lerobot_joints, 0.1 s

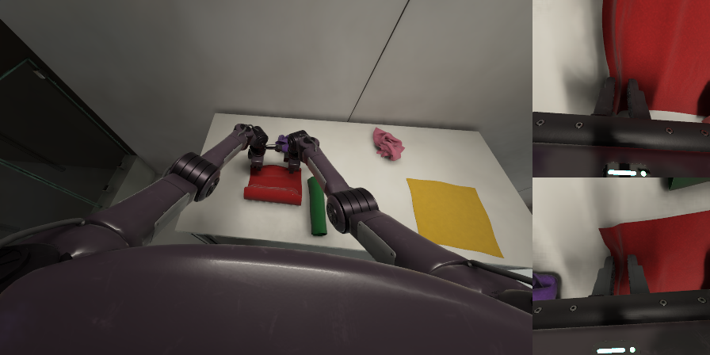R joints 41 -8 -15 30 -11 -71 -62, 604 -74 893, 1 1 -100, -100 2 -1, 16. L joints 52 -6 -27 15 -36 -59 -38, 607 83 893, 1 0 -100, -100 3 -1, 16. Torso joints 945. Base. Head 5 60. Camera 122 6 1639, 50 4 -87, 9 -100 0
{"right_j1.pos": 41.3, "right_j2.pos": -8.4, "right_j3.pos": -14.6, "right_j4.pos": 30.0, "right_j5.pos": -11.1, "right_j6.pos": -70.8, "right_j7.pos": -61.8, "right_grip.pos": 14, "left_j1.pos": 51.6, "left_j2.pos": -5.5, "left_j3.pos": -27.1, "left_j4.pos": 15.5, "left_j5.pos": -35.8, "left_j6.pos": -59.3, "left_j7.pos": -37.9, "left_grip.pos": 14, "t1.pos": 944.7, "forward.pos": 0.0, "left.pos": 0.0, "turn_left.pos": 0.0, "pan.pos": 5.0, "tilt.pos": 60.0}

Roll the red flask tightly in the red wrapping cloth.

{"right_j1.pos": 40.3, "right_j2.pos": -8.2, "right_j3.pos": -14.8, "right_j4.pos": 30.7, "right_j5.pos": -11.2, "right_j6.pos": -70.7, "right_j7.pos": -61.7, "right_grip.pos": 11, "left_j1.pos": 51.4, "left_j2.pos": -5.5, "left_j3.pos": -26.9, "left_j4.pos": 15.1, "left_j5.pos": -36.0, "left_j6.pos": -59.4, "left_j7.pos": -38.1, "left_grip.pos": 11, "t1.pos": 944.1, "forward.pos": 0.0, "left.pos": -0.1, "turn_left.pos": 0.0, "pan.pos": 5.1, "tilt.pos": 59.9}
